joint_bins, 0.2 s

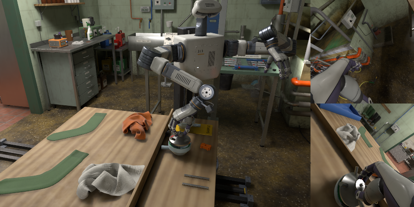R joints 103 42 -120 86 -99 104 -36, 549 -375 104, -8 -4 -100, -25 -97 6, 26, tips 15 25 124, 24 66 125, 6 67 125, -10 43 56, -22 42 51. L joints 89 58 -62 129 72 -98 65, 467 209 285, 0 0 -100, -100 0 0, 96, tips 15 12 123, 21 -106 124, 4 -106 125, -13 -107 122, -28 -104 102. Torso joints 654. Base. Camera 1374 -791 662, -86 31 -41, 35 94 -2

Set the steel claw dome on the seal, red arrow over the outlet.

126 128 128 128 127 127 129 31 128 128 128 128 128 128 128 128 128 128 128 128 128 128 128 128 128 128 128 128 128 128 255 128 128 128 128 128 128 128 128 128 128 128 128 128 128 128 128 128 128 128
